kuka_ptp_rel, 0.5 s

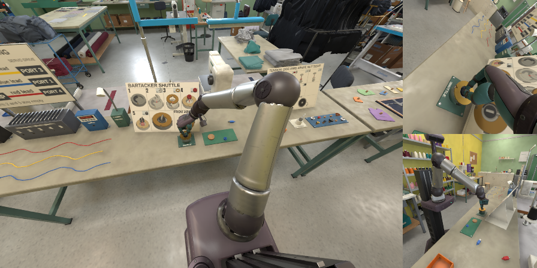R joints 27 39 38 97 21 46 -99, 519 128 73, 4 2 -100, 5 100 2, 0, tips 16 38 124, 17 54 126, 6 45 63, -10 43 56, -22 42 51. Torso joints 655. Camera 18 138 676, 62 -13 -78, -21 -98 0

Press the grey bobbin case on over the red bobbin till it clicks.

PTP_REL {A1 -0.02, A2 0.05, A3 -0.01, A4 -0.05, A5 -0.03, A6 0.01, A7 0.02}
GRIP(7.5)
SET_thumb({thumb_x -1.7, thumb_y -10.3, thumb_z 0.6})
SET_index({index_x -2.1, index_y 9.0, index_z -0.2})
SET_middle({middle_x 0.0, middle_y -0.3, middle_z 7.7})
SET_ring({ring_x 0.2, ring_y -2.5, ring_z 6.5})
SET_little({little_x -0.4, little_y -1.2, little_z 4.3})
